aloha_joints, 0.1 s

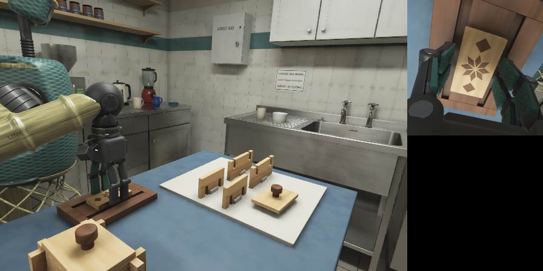R joints 136 106 62 131 -88 -109 -15, 421 -549 46, 0 0 -100, -68 73 0, 65. Torso joints 561. Base. Camera 524 -1144 349, 22 94 -25, 98 -21 4
[2.366, 1.848, 1.074, 2.281, -1.539, -1.907, -0.259, 0.58, 0.561, 0.000, 0.000, 0.000]

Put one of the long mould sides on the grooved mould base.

[2.359, 1.851, 1.069, 2.283, -1.546, -1.899, -0.261, 0.58, 0.585, 0.000, 0.000, 0.000]
